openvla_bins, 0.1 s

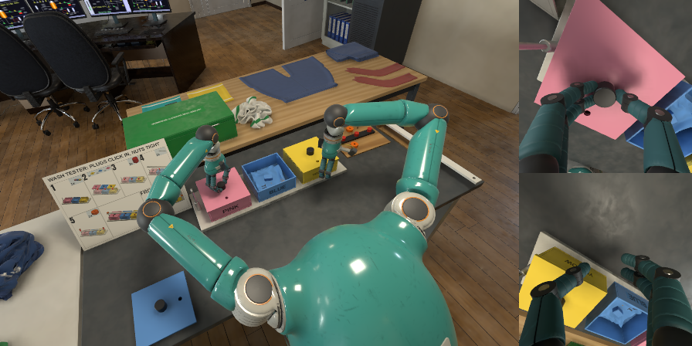R 255 -10 972, 9 70 71, -46 66 -60, 44, tips 0 -31 145, 12 30 147, -12 30 146. L -148 44 1015, 9 70 71, 56 -63 55, 22, tips 0 20 145, 12 -19 147, -12 -19 146. Base. Camera 850, -9 -70 -71

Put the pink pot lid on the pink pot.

128 128 128 128 128 128 89 128 128 128 128 128 128 128 128 128 128 127 127 128 128 128 51 128 130 128 128 126 128 128 126 128 128 128 128
